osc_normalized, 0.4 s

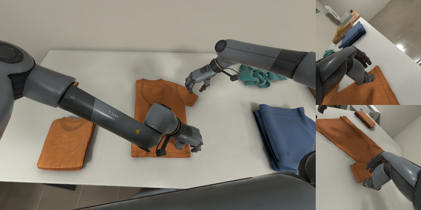R 565 -271 858, 0 1 -100, 10 99 1, 31, tips 17 23 123, 26 70 124, 6 70 125, -15 71 121. L 294 -149 860, -2 0 -100, 17 99 0, 31, tips 17 -23 123, 26 -71 125, 6 -71 125, -15 -71 121. Base. Head -9 56. Camera 120 -11 1440, 55 -9 -83, -16 -99 0

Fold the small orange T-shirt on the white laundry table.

[-0.021, -0.013, -0.122, -0.011, 0.002, 0.003, 0.35, 0.000, 0.000, 0.000, 0.000, 0.000, 0.000, 0.000, 0.000, 0.000, 0.000, 0.000, 0.000, -0.005, -0.037, -0.124, -0.013, 0.005, 0.001, 0.36, 0.000, 0.000, 0.000, 0.000, 0.000, 0.000, 0.000, 0.000, 0.000, 0.000, 0.000, 0.000, 0.000, 0.000, 0.000, 0.000, 0.000]
